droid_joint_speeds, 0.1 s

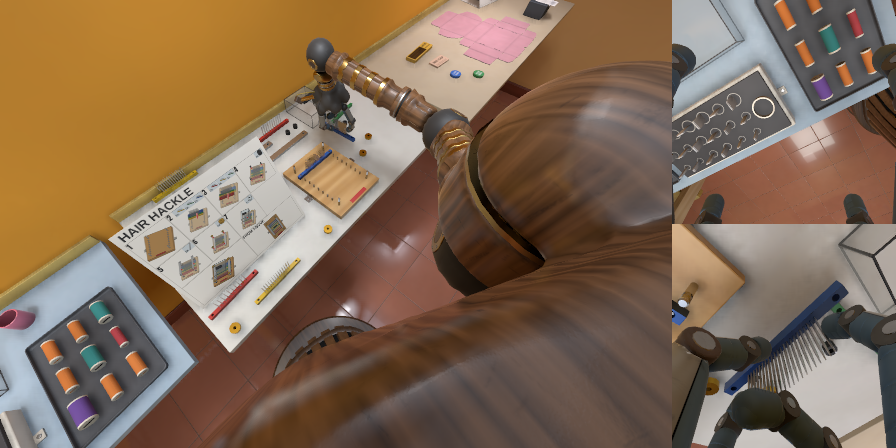R joints 54 63 -75 81 45 -99 91, 772 -502 92, 8 -25 -97, 29 -92 26, 0, tips 0 -30 178, 59 0 181, 0 -26 114, -59 0 181. L joints 104 91 -77 118 97 -101 135, 413 621 336, 0 0 -100, 50 -87 0, 195, tips 0 110 179, 110 0 179, 0 -110 179, -110 0 179. Torso joints 340. Base. Camera 89 -35 766, 40 -27 -88, -56 -83 0

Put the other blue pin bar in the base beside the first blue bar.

[-0.01, 0.02, 0.02, 0.00, 0.01, -0.02, -0.01, 1.00, 0.000, 0.000, 0.000, 0.000, 0.000, 0.000, 0.000, 0.000, 0.000, 0.000, 0.000, 0.000, 0.00, 0.00, 0.00, 0.00, 0.00, 0.00, 0.00, 0.00, 0.000, 0.000, 0.000, 0.000, 0.000, 0.000, 0.000, 0.000, 0.000, 0.000, 0.000, 0.000, 0.000, 0.000, 0.000, 0.00]
